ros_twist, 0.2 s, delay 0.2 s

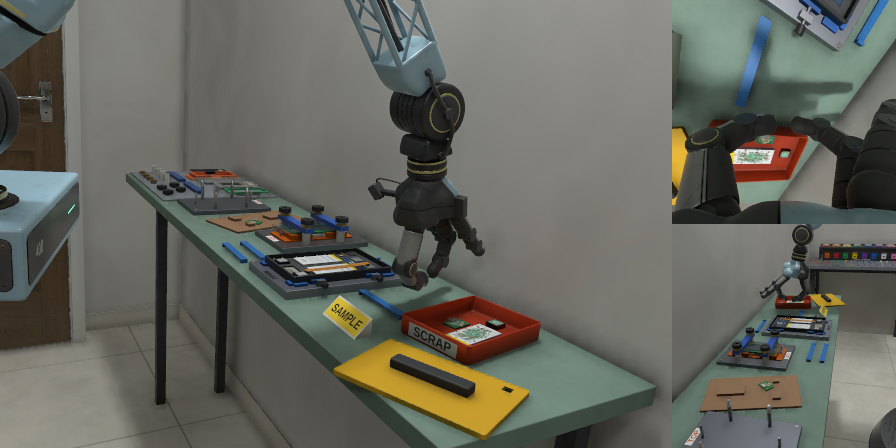R 719 84 56, 17 13 -98, 77 61 21, 16, tips 0 -21 158, 30 123 159, 0 18 161, -30 122 160. Camera 333 -782 360, 25 94 -23, 97 -23 8

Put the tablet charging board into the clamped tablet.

twist: {linear: {x: -0.069, y: 0.190, z: 0.023}, angular: {x: -0.03, y: 0.03, z: 0.71}}
gripper: {position: 0.016}
thumb: {thumb_x: 0.000, thumb_y: 0.000, thumb_z: 0.000}
index: {index_x: 0.000, index_y: 0.000, index_z: 0.000}
middle: {middle_x: 0.000, middle_y: 0.000, middle_z: 0.000}
ring: {ring_x: 0.000, ring_y: 0.000, ring_z: 0.000}
